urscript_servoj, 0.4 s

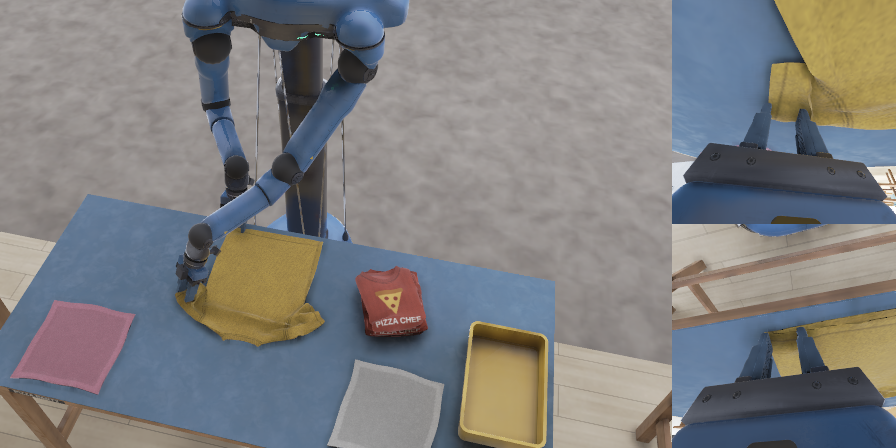R joints -30 -30 125 -9 -80 31, 295 -131 17, 31 -1 -95, 1 100 0, 36. L joints -40 39 43 0 -58 1, 584 -201 25, 32 -25 -91, 62 78 0, 36. Torso joints 686. Base. Camera 1587 454 1691, -63 -12 -77, -21 98 1
servoj([-0.5259, -0.5250, 2.1853, -0.1618, -1.3941, 0.5427]) # right
rq_move(157) # right
servoj([-0.6935, 0.6729, 0.7568, -0.0087, -1.0116, 0.0229]) # left
rq_move(158) # left
set_torso([0.686])
set_base([0.000, 0.000, 0.0000])

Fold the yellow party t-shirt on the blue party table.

servoj([-0.5228, -0.5264, 2.1780, -0.1616, -1.3867, 0.5407]) # right
servoj([-0.6936, 0.6915, 0.7100, -0.0090, -0.9834, 0.0235]) # left
